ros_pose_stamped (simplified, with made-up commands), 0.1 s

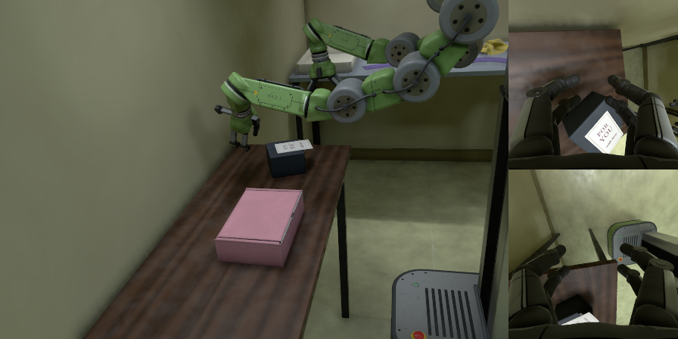R 465 -322 131, -12 1 -99, -99 11 12, 79, tips 19 -48 146, 18 47 147, -18 47 147, -18 -47 146. L 686 -8 118, 17 -55 -82, -25 -83 51, 40, tips 19 28 146, 18 -27 146, -18 -28 147, -18 28 147. Base. Camera 229 1295 673, 29 -85 -44, -96 -27 -12
right_pose: {position: {x: 0.4645, y: -0.3215, z: 0.1312}, orientation: {x: 0.666, y: -0.743, z: -0.043, w: 0.039}}
right_gripper: {position: 0.0791}
right_thumb: {thumb_x: 0.0185, thumb_y: -0.0476, thumb_z: 0.1465}
right_index: {index_x: 0.0184, index_y: 0.0474, index_z: 0.1465}
right_middle: {middle_x: -0.0184, middle_y: 0.0474, middle_z: 0.1468}
right_ring: {ring_x: -0.0184, ring_y: -0.0473, ring_z: 0.1464}
left_pose: {position: {x: 0.6864, y: -0.0078, z: 0.1180}, orientation: {x: 0.948, y: -0.096, z: 0.118, w: 0.279}}
left_gripper: {position: 0.0397}
left_thumb: {thumb_x: 0.0187, thumb_y: 0.0283, thumb_z: 0.1463}
left_index: {index_x: 0.0184, index_y: -0.0274, index_z: 0.1465}
left_middle: {middle_x: -0.0184, middle_y: -0.0276, middle_z: 0.1468}
left_ring: {ring_x: -0.0184, ring_y: 0.0276, ring_z: 0.1465}
base: {forward: 0.0000, left: 0.0000, turn_left: 0.000}

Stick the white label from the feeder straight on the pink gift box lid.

right_pose: {position: {x: 0.4642, y: -0.3212, z: 0.1312}, orientation: {x: 0.666, y: -0.743, z: -0.042, w: 0.040}}
right_thumb: {thumb_x: 0.0186, thumb_y: -0.0474, thumb_z: 0.1465}
right_index: {index_x: 0.0184, index_y: 0.0475, index_z: 0.1469}
right_middle: {middle_x: -0.0184, middle_y: 0.0477, middle_z: 0.1468}
right_ring: {ring_x: -0.0184, ring_y: -0.0470, ring_z: 0.1467}
left_pose: {position: {x: 0.6863, y: -0.0071, z: 0.1181}, orientation: {x: 0.948, y: -0.096, z: 0.118, w: 0.280}}
left_gripper: {position: 0.0398}
left_thumb: {thumb_x: 0.0185, thumb_y: 0.0284, thumb_z: 0.1463}
left_index: {index_x: 0.0184, index_y: -0.0275, index_z: 0.1464}
left_ring: {ring_x: -0.0184, ring_y: 0.0275, ring_z: 0.1465}
base: {forward: -0.0008, left: -0.0318, turn_left: -0.007}
